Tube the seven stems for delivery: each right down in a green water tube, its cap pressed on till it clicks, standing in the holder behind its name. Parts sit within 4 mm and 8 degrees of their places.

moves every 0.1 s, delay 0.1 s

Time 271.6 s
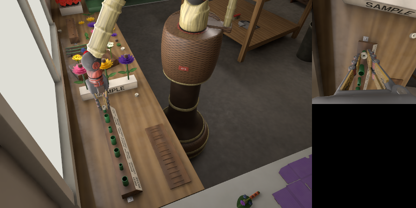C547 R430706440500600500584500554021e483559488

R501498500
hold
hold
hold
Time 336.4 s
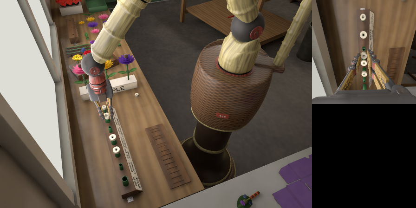C547 R443687408500600501592500538021e514542432

R501513499
R501506500
hold
hold
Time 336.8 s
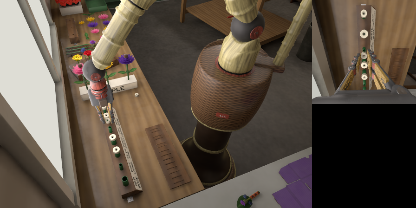C547 R443692408500600500592500539021e511547431

hold
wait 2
R502498502
hold
hold
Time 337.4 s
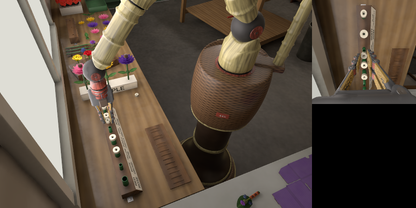C547 R443693408500600500592500539021e511547431

R502498501
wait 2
R501509501
R501519501
R501526501500499500500
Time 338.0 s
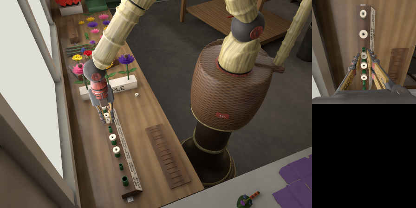C547 R443693408500600500592500539021e511547431

R500523501
R502518501
R502511501
R502506501
